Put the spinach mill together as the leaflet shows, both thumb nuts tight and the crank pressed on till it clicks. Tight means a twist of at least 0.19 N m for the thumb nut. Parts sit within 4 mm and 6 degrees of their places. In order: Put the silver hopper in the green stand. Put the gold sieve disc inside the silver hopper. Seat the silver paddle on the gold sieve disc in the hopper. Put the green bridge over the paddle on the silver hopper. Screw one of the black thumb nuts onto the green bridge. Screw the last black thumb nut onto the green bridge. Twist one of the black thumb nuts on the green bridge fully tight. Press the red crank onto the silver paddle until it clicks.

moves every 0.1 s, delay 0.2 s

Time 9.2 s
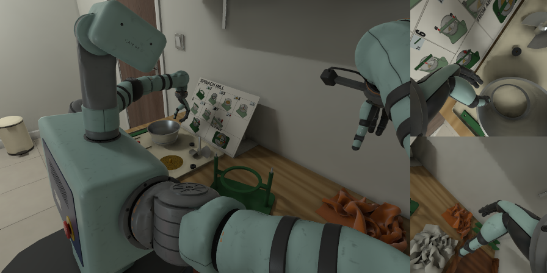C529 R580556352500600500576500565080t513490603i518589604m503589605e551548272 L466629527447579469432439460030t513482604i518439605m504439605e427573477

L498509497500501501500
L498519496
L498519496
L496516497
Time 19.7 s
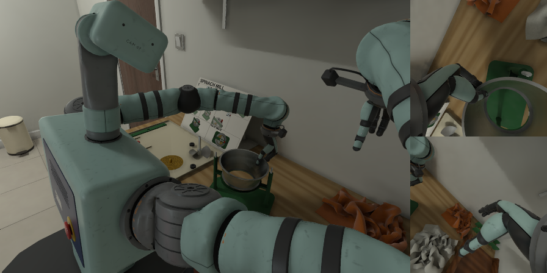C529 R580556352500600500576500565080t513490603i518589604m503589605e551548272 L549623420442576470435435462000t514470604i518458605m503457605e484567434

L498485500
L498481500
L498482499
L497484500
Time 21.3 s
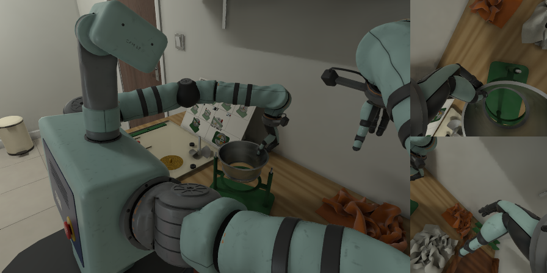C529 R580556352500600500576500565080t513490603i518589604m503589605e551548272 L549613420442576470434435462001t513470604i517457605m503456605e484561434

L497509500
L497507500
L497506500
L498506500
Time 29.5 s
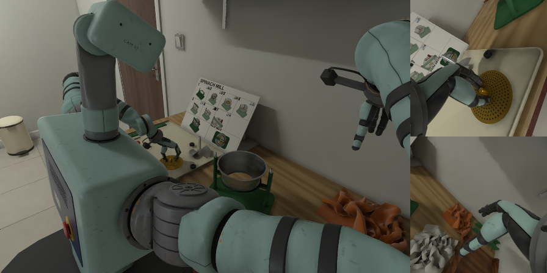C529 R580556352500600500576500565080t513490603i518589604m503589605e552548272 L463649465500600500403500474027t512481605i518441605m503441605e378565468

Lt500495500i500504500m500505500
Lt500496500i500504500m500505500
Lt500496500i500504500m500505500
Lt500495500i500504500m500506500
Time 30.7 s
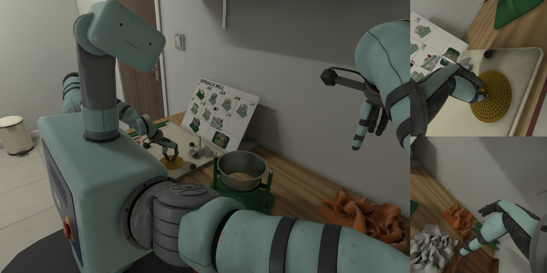C529 R580556352500600500576500565080t513490603i518589604m503589605e552548272 L463649465500600500403500474004t513471604i518452605m503456605e378565468

L499482499
L499486499
L500492499
L500496500
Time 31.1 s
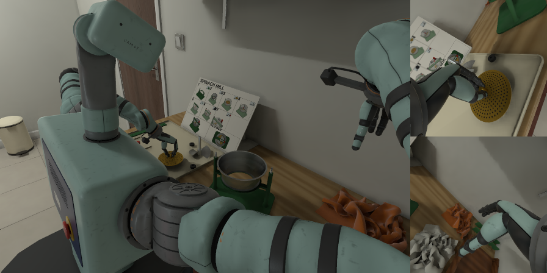C529 R580556352500600500576500565080t513490603i518589604m503589605e552548272 L463643465500600500403500474003t513470604i518452605m504457605e377561467

hold
hold
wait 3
L507488493
L515477487
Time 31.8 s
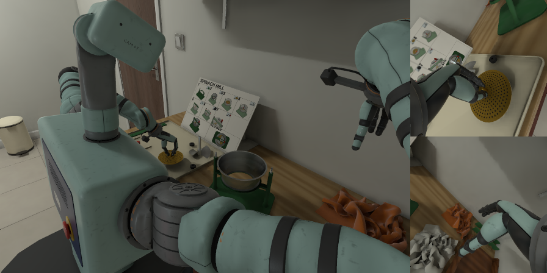C529 R580556352500600500576500565080t513490603i518589604m503589605e552548272 L463642465500600500403500474003t513470604i518452605m504457605e377560466

L521470482
L525465479500500499500e517498508
L527463478m500503499
L527463477
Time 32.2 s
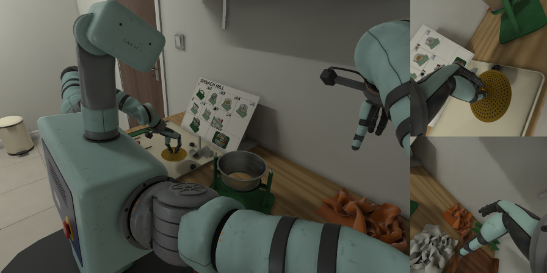C529 R580556352500600500576500565080t513490603i518589604m503589605e552548272 L469634460500600500403500474003t513470604i518452605m504457605e379560468

L527464477
L529465477
L530467476
L531469475500500499500
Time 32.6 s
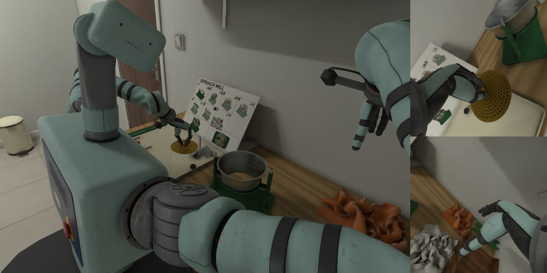C529 R580556352500600500576500565080t513490603i518589604m503589605e552548272 L481618451501600500403501474003t513470604i518452605m504457605e390559473

L532471473
L533475472
L535480471
L537485470500501498500
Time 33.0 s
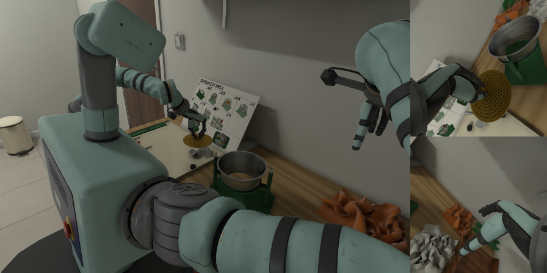C529 R580556352500600500576500565080t513490603i518589604m503589605e552548272 L495605439501600500403501474003t513470604i518452605m504457605e411558477

L537492470
L537499470
L537504470
L534509471
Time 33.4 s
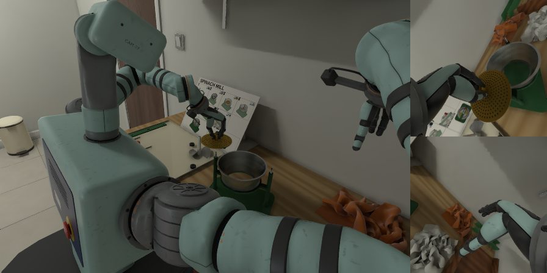C529 R580556352500600500576500565080t513490603i518589604m503589605e551548272 L512599426502600500403502475003t513470604i518452605m504457605e435556474

L528515477500500498500
L521518483
L512518490
L504515496
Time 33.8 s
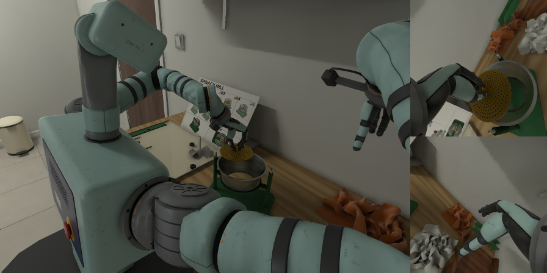C529 R580556351500600500576500565080t513490603i518589604m503589605e551548272 L528603414502600501403502475003t513470604i518452605m504457605e455558465

L499510500
L498504501
L499500500
hold
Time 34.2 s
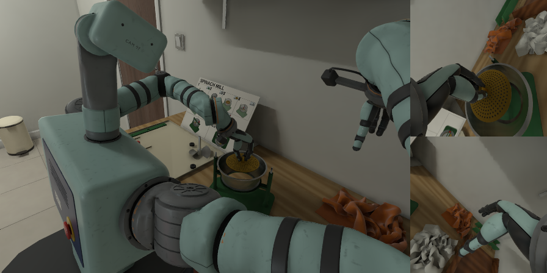C529 R580556352500600500576500565080t513490603i518589604m503589605e551548272 L531610411503600501403503475003t513470604i518452605m504457605e460563463

hold
hold
hold
hold
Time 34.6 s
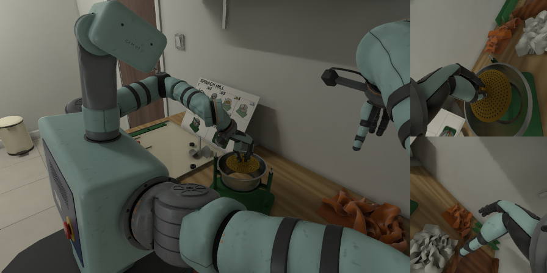C529 R580556351500600500576500565080t513490603i518589604m503589605e551548272 L531611411503600500403503475003t513470604i518452605m504457605e460564463

Lt500488496m500502499
L498498501
L497498501
hold
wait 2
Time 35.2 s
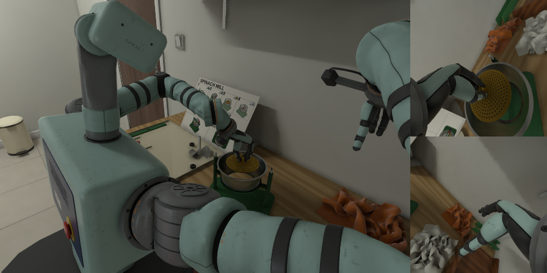C529 R580556352500600500576500565080t513490603i518589604m503589605e551548272 L531611411503600500403503475003t513470604i518452605m503456605e459564463

L498509499502499500500
L498520499503499500500
L499524500
L499524500501500500500
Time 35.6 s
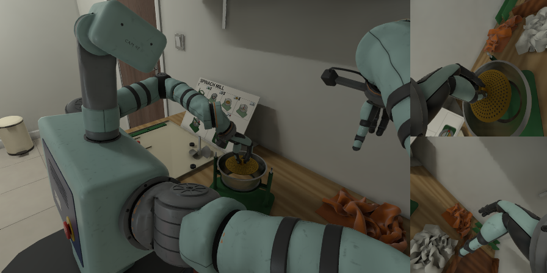C529 R580556351500600500576500565080t513490603i518589604m503589605e551548272 L531614411503600502404504474003t513470604i518452605m503456605e460565463

L498520500
L498514500
L498510500
L498508500
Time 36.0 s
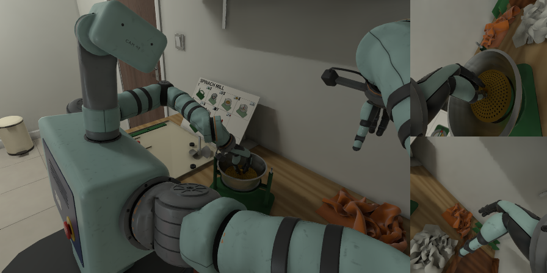C529 R580556352500600500576500565080t513490603i518589604m503589605e551548272 L531624411503600504404504474003t513470604i518452605m503456605e461572462

L498507500
L499506500
L499504500
hold
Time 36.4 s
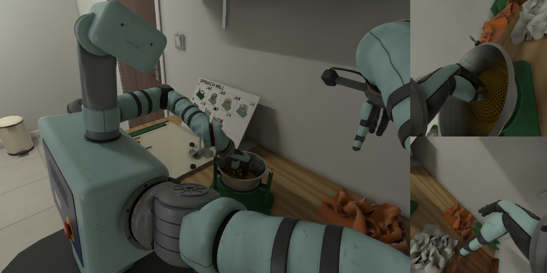C529 R580556351500600500576500565080t513490603i518589604m503589605e551548272 L531629411503600504404504474003t513470604i518452605m503456605e461575462

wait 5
Lt500494498i500505498m500501499
Lt499500500i500501500m500501500
Lt500501500i500499500m500499500
Lt500502500i500498500m500498500
Lt500502500i500498500m500497500
Lt500503500i500497500m500496500
Lt500508500i500491500m500489500
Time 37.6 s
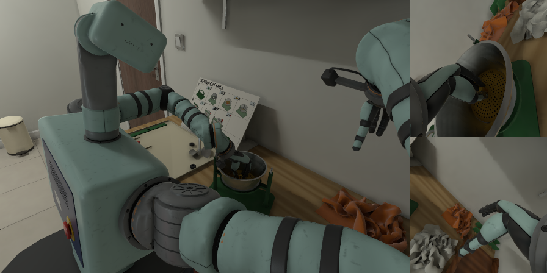C529 R580556352500600500576500565080t513490603i518589604m503589605e551548272 L531629411503600504404504474007t512472605i518450605m503455605e461576462

Lm500487500
L498499500i500494500
Lm500495500
L499499500
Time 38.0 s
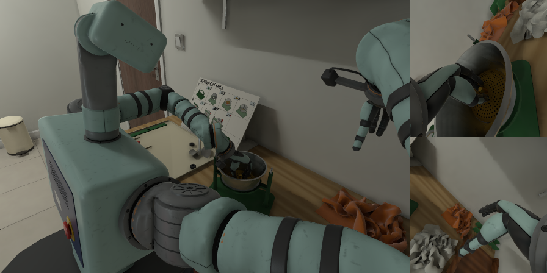C529 R580556351500600500576500565080t513490603i518589604m503589605e551548272 L531630411503600504404504474023t512478605i518442605m503444605e461576462

hold
L499491500
L498478500
L496470503
L494468509
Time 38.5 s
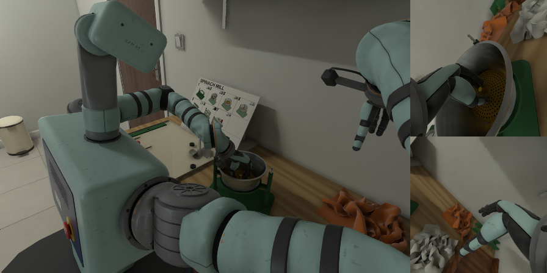C529 R580556352500600500576500565080t513490603i518589604m503589605e551548272 L531628411503600504404504474026t512480604i518441605m503441605e461576462

L490469517
L485473526
L481478535499500501500
L478484542
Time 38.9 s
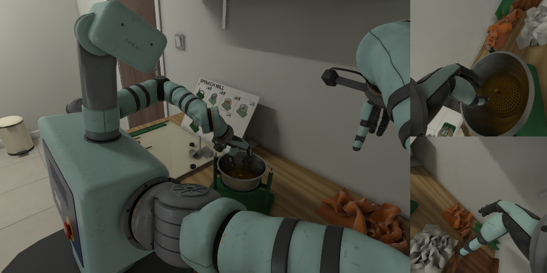C529 R580556351500600500576500565080t513490603i518589604m503589605e551548272 L529615415503600504404504474026t512480604i518441605m503441605e457567465

L476489545
L475493546499500501500
L475497546
L475502546
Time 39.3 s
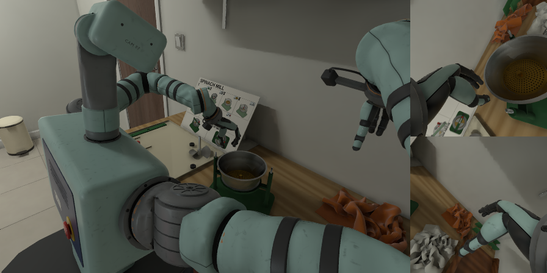C529 R580556352500600500576500565080t513490603i518589604m503589605e551548272 L520608433503600503404503474026t512480604i518441605m503441605e438563474

L475506546
L476509546499500501500
L476513545
L476517543
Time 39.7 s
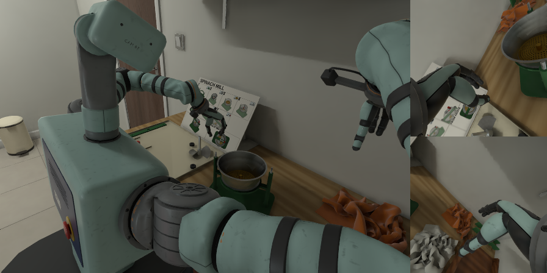C529 R580556352500600500576500565080t513490603i518589604m503589605e551548272 L509609454502600502403502474026t512480604i518441605m503441605e417564477

L478518541
L480518537500500501500e482500497
L484517529
L489514518
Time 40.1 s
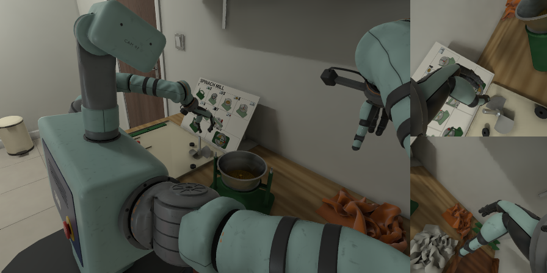C529 R580556352500600500576500565080t513490603i518589604m503589605e551548272 L499617473501600500403501474026t512480604i518441605m503441605e403565477

L494510509
L497504504
hold
L499499500
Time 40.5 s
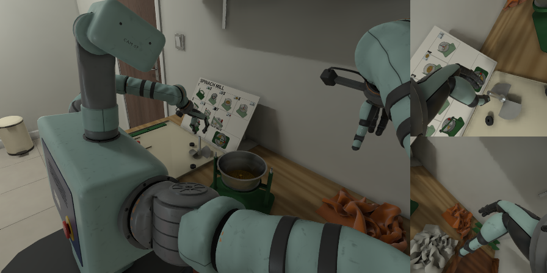C529 R580556352500600500576500565080t513490603i518589604m503589605e551548272 L494624483500600500403500474026t512480604i518441605m503441605e399566476

hold
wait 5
L500498498
hold
hold
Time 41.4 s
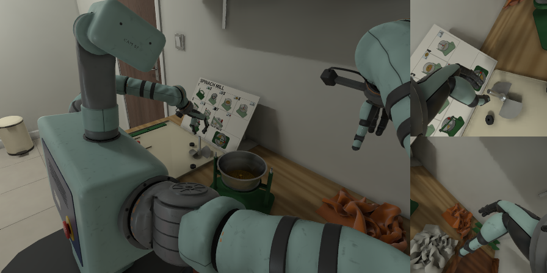C529 R580556352500600500576500565080t513490603i518589604m503589605e551548272 L494624483500600500403500474026t512480604i518441605m503441605e399566476

hold
L500507499499500500500
L500514499
L500515499
L499513499
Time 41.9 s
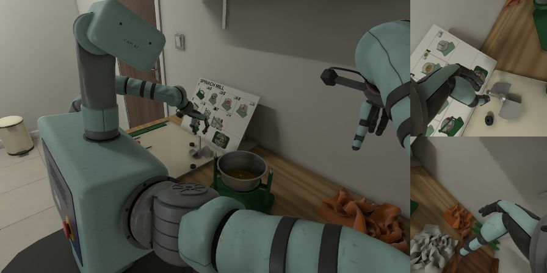C529 R580556352500600500576500565080t513490603i518589604m503589605e551548272 L495626483500600500403500474026t512480604i518441605m503441605e399567476

L499511499
L499509499
L499505499
L499502499
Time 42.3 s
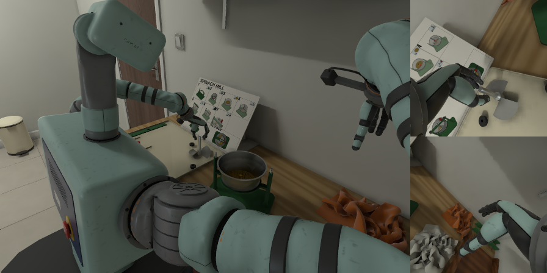C529 R580556352500600500576500565080t513490603i518589604m503589605e551548272 L495632483500600499403500474026t512480604i518441605m503441605e400570476

hold
hold
hold
hold
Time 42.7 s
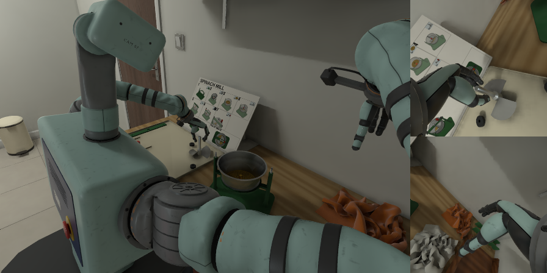C529 R580556352500600500576500565080t513490603i518589604m503589605e551548272 L495634483500600499403500474026t512480604i518441605m503441605e401571476

hold
Lt500494500i500505500m500505500
hold
Li500505500m500505500
Lt500495500i500505500m500505500
Lt500496500i500505500m500505500
Lt500496500i500505500m500505500
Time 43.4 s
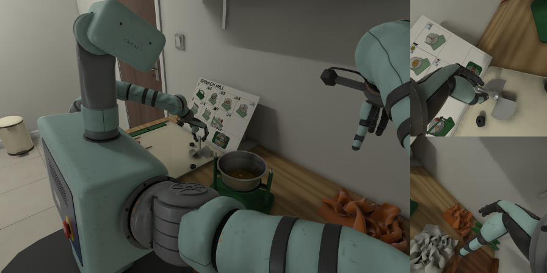C529 R580556352500600500576500565080t513490603i518589604m503589605e551548272 L495634483500600499403500474016t512474604i518446605m503446605e400571476

Lt500495500i500506500m500505500
Lt500499500i500506500m500505500
Lt500501500i500501500m500505500
Lm500505500
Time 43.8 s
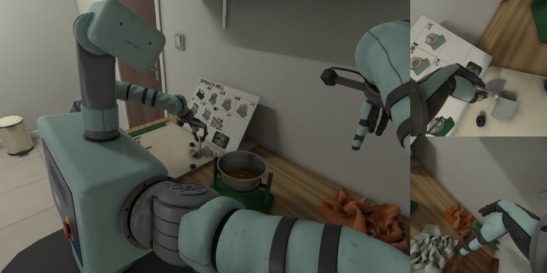C529 R580556352500600500576500565080t513490603i518589604m503589605e551548272 L495634483500600499403500474007t512471605i518451606m503452605e400571476

L499495500t501493498i499505498m500501499
L499488500t501486496i499509497m500501498
L499482499t501485496i499511497m500501498
L500481499m500502498
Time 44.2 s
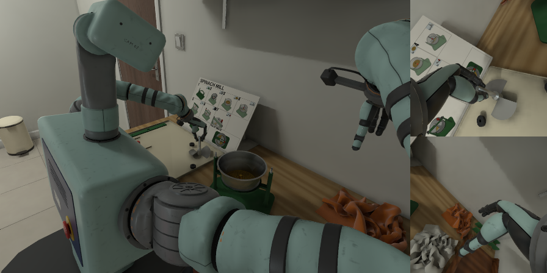C529 R580556352500600500576500565080t513490603i518589604m503589605e551548272 L495633483500600499403500474005t512472605i518452606m503456605e400571476

L499484499t503488496i499511496m501504499
L499490499t503487495i498512495m501504498
L500495499t504485494i498513494
Lt504483494m500504498
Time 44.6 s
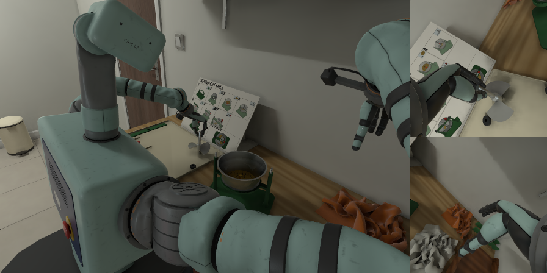C529 R580556352500600500576500565080t513490603i518589604m503589605e551548272 L495626483500600500403500474003t511470605i519453606m503455605e399568476

Lt504483494
hold
hold
hold
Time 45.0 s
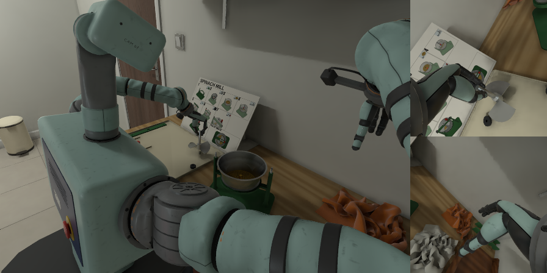C529 R580556352500600500576500565080t513490603i518589604m503589605e551548272 L495626483500600499403500474003t511470604i517453606m503455604e400567476

L503488491500497500500
L508478482500495500500
L512470475500494499500
L514465471500494499500
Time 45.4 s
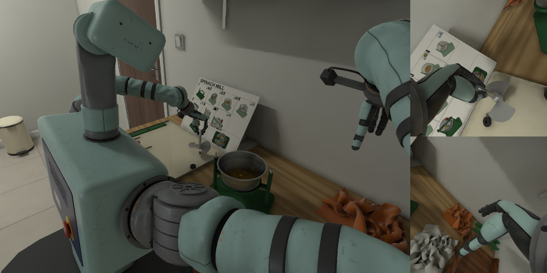C529 R580556352500600500576500565080t513490603i518589604m503589605e551548272 L496623480500600499404500471003t511470604i517453606m503456604e400567476

L514463470500493500500
L515463469500493500500
L516464468500493499500
L516466467500492499500
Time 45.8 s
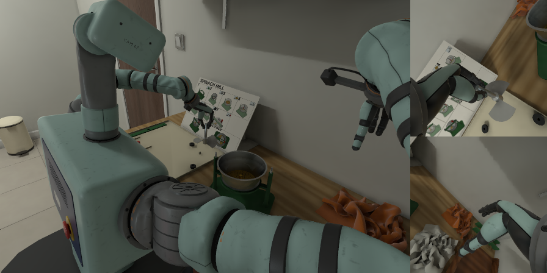C529 R580556352500600500576500565080t513490603i518589604m503589605e551548272 L502608468501600500408501462003t511470604i517453606m503456604e406562477

L516469465500491499500
L517471463500491499500i500514494m500502499
L519475461500491499500
L520479460500491499500
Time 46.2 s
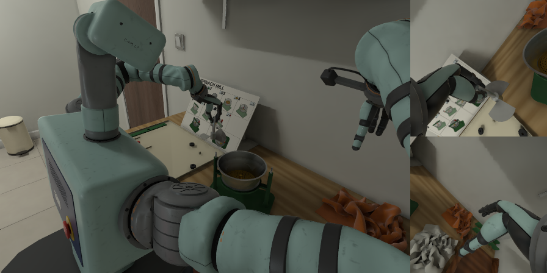C529 R580556352500600500576500565080t513490603i518589604m503589605e551548272 L510595453503600500413502450003t512470604i517453606m503456604e420555476

L520486458500490499500
L520493457500490499500
L521499457501490499500
L520505457501490499500t506485494
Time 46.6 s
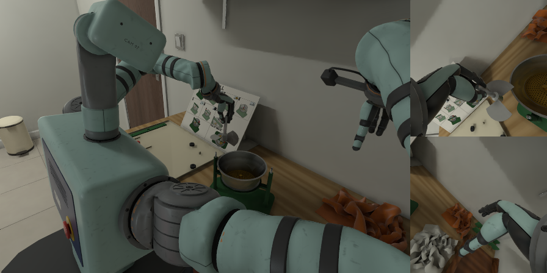C529 R580556352500600500576500565080t513490603i518589604m503589605e551548272 L519588434504600501422503438001t510468604i520453606m503455604e439545470

L518508460500490499500
L516509466500492498500
L510510477500495498500
L504509487500497499500t507486495i497514494
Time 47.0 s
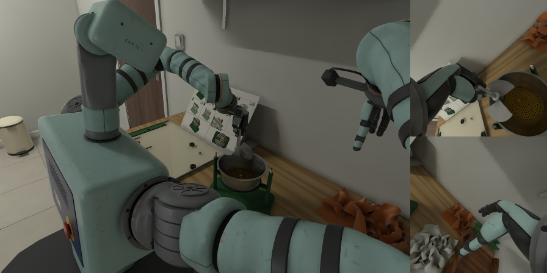C529 R580556351500600500576500565080t513490603i518589604m503589605e551548272 L529591416504600503432505427001t510468604i520453606m503455604e459537455

L501505494
hold
hold
hold
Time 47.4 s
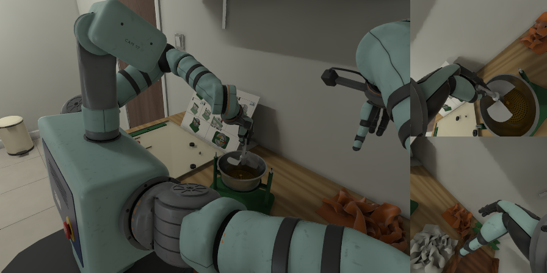C529 R580556352500600500576500565080t513490603i518589604m503589605e551548272 L531595411505600503435506424001t511468604i521453606m503456604e467537448

L499498499500499500500t507485495i496515494
hold
hold
hold
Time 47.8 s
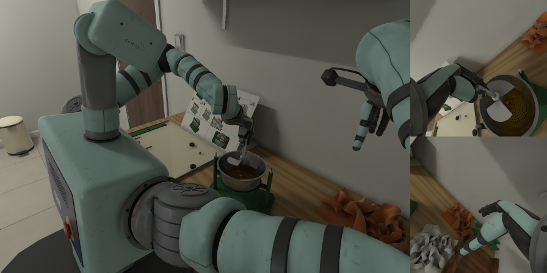C529 R580556351500600500576500565080t513490603i518589604m503589605e551548272 L532595411505600503436506423001t511468604i520453606m503456604e467537448

hold
Lt508485494i496516492m500501500
L498498501
L497498501
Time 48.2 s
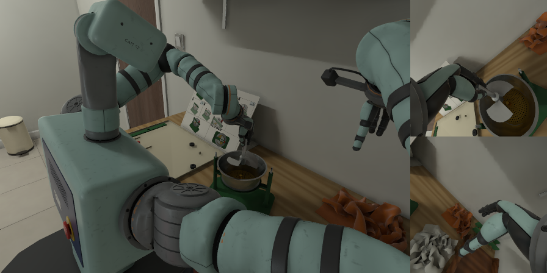C529 R580556352500600500576500565080t513490603i518589604m503589605e551548272 L532595411505600503436506423001t512468604i520453606m503456604e467537448

Lt503485494i503516494m500497502
Lt497485494i503516494
Lt494488495i502509497m501502498
L498499500
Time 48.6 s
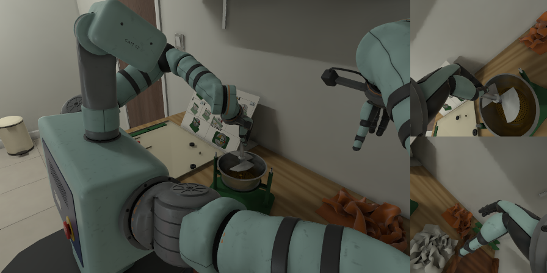C529 R580556352500600500576500565080t513490603i518589604m503589605e551548272 L531594411505600503436506423000t521463603i516458604m503456605e467537448

hold
hold
Lm500501500
hold
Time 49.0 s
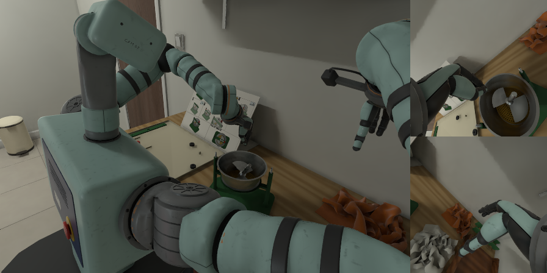C529 R580556351500600500576500565080t513490603i518589604m503589605e551548272 L531595411505600503436506423000t519463603i517456605m504459602e467536448

hold
Lt495494497i500507497m500497501
Lt494506500i500496499m499489502
Lt494517502i500486501m500486502
Lt495518502i500486501m500484502
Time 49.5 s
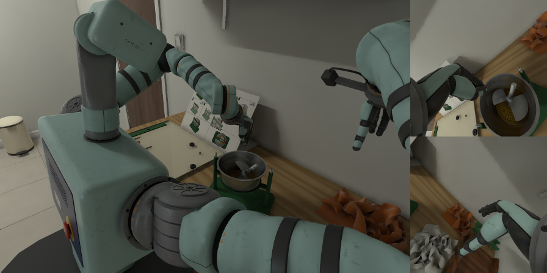C529 R580556352500600500576500565080t513490603i518589604m503589605e551548272 L531595411505600503436506423000t519463603i517456605m504458603e467536448

Li500487501m500488501
hold
hold
hold
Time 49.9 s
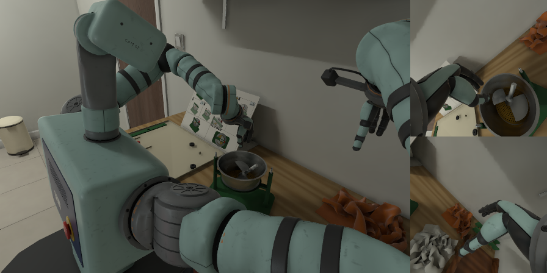C529 R580556352500600500576500565080t513490603i518589604m503589605e551548272 L531595411505600503436506423026t513480604i517441606m504441605e467536448

hold
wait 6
L499499500e502508503
Le506526509
Le508542513
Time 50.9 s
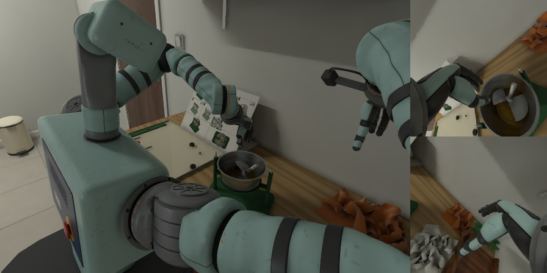C529 R580556351500600500576500565080t513490603i518589604m503589605e551548272 L531594411505600503436506423030t513482605i517439606m504439605e467536448

Le510549510
Le510550505
Le509548501
Le508544497
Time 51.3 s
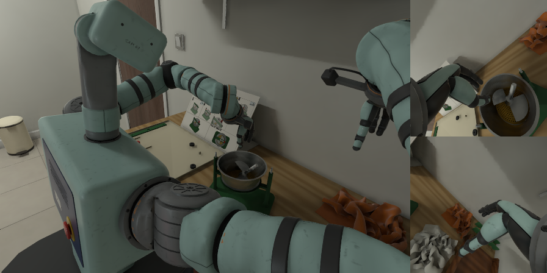C529 R580556352500600500576500565080t513490603i518589604m503589605e551548272 L531595411505600503436505423030t513482605i517439606m504439605e470551452

Le507540495
L501500498502500502500
L504502495505500505500
L507504491507500508500e514490482
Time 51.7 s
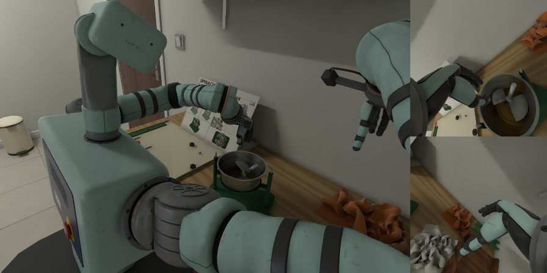C529 R580556351500600500576500565080t513490603i518589604m503589605e551548272 L531595411504600503436505424030t513482605i517439606m504439605e473570452

L509505489509500510500e517489476
L511505488510500510500
L511505488509500510500
L510505489509499511500
